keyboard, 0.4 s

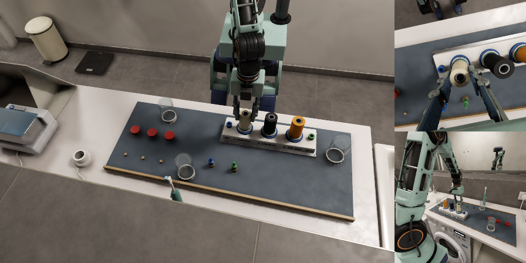R 90 779 615, 0 100 0, 98 0 -19, 39. Base. Camera 914, -8 81 58, 100 9 0

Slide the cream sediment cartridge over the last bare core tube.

> f3 x3
